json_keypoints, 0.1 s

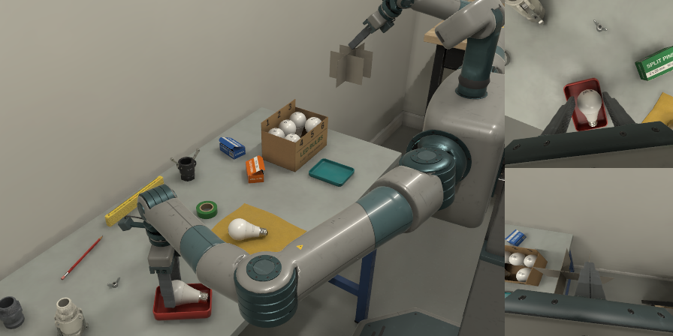R 523 -513 284, 63 -8 -77, -12 -99 0, 0. L 549 532 45, 0 0 -100, 46 -89 0, 68. Base. Camera -82 1171 993, 43 -70 -57, -86 -50 -3
{"right": {"points": [447.0, -503.5, 376.7, 524.3, -502.8, 284.4, 522.0, -522.7, 284.5]}, "left": {"points": [548.8, 531.7, 165.0, 568.8, 492.8, 44.9, 528.7, 571.3, 45.1]}, "base": [0.0, 0.0, 0.000]}

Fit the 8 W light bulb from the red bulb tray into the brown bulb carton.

{"right": {"points": [446.9, -503.7, 376.7, 524.3, -502.9, 284.5, 522.0, -522.8, 284.5]}, "left": {"points": [548.7, 531.8, 165.2, 568.0, 494.2, 45.1, 529.2, 570.0, 45.3]}, "base": [0.0, -0.1, 0.000]}
